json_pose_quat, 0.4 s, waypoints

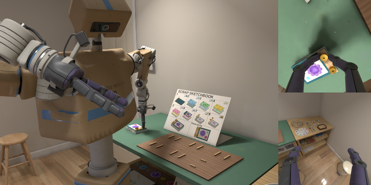R 317 -411 481, 80 28 -53, 40 -91 14, 126, tips 0 -74 146, 0 74 147. L -71 639 44, 0 0 -100, 44 -90 0, 21, tips 0 18 146, 0 -20 147. Base. Camera 531 -808 597, -39 90 -20, 92 39 -3
{"right": {"position": [0.317, -0.411, 0.481], "rotation": [0.042, -0.848, -0.213, -0.484], "gripper": 0.126, "thumb": [0.000, -0.074, 0.146], "index": [0.000, 0.074, 0.147]}, "left": {"position": [-0.071, 0.639, 0.044], "rotation": [0.001, 0.974, 0.225, 0.000], "gripper": 0.021, "thumb": [0.000, 0.018, 0.146], "index": [0.000, -0.020, 0.147]}, "base": [0.000, 0.000, 0.000]}

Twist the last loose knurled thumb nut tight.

{"right": {"rotation": [0.042, -0.848, -0.213, -0.483]}, "left": {"position": [-0.071, 0.639, 0.047], "gripper": 0.024, "thumb": [0.000, 0.020, 0.146]}}
